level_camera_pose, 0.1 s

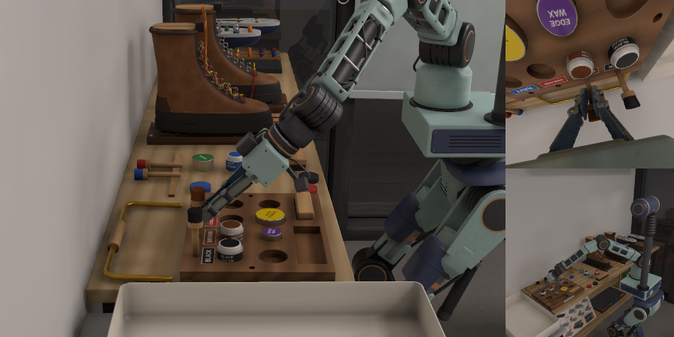R -79 607 1323, -70 71 0, 1 0 -100, 10. Base. Camera 687, 0 37 93, 100 -1 0
R480652581430571500501500400010 B500500500

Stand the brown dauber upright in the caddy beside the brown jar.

R480653581430571500501500400000
